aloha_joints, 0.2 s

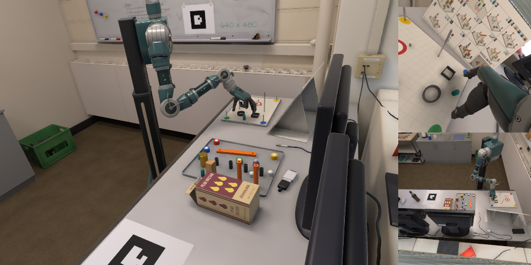R joints -2 19 -10 119 -5 -85 41, 460 -218 810, 0 0 -100, 90 -44 0, 96, tips 15 -8 124, 23 101 126, 6 104 125, -10 40 66, -22 39 60. Torso joints 725. Base. Camera 174 -1490 1420, 2 87 -49, 99 -8 -10
[-0.032, 0.335, -0.167, 2.070, -0.090, -1.478, 0.714, 1.00, 0.015, -0.008, 0.124, 0.023, 0.101, 0.126, 0.006, 0.104, 0.125, -0.010, 0.040, 0.066, -0.022, 0.039, 0.060, 0.725, 0.000, 0.000, 0.000]

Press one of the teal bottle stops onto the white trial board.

[-0.037, 0.367, -0.161, 2.080, -0.026, -1.451, 0.663, 0.76, 0.015, 0.006, 0.124, 0.023, 0.092, 0.125, 0.006, 0.092, 0.125, -0.010, 0.040, 0.066, -0.022, 0.039, 0.060, 0.725, 0.000, 0.000, 0.000]
